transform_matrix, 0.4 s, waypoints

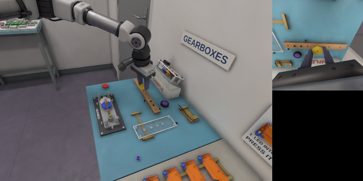R 719 -321 65, 16 -8 -98, 42 91 0, 34. Base. Camera 241 -512 444, 70 33 -63, 47 -88 5
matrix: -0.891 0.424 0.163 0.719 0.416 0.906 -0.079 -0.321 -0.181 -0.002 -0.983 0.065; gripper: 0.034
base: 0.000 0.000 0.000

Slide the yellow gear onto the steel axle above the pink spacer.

matrix: -0.983 -0.062 0.171 0.600 -0.061 0.998 0.007 -0.276 -0.171 -0.003 -0.985 0.083; gripper: 0.029
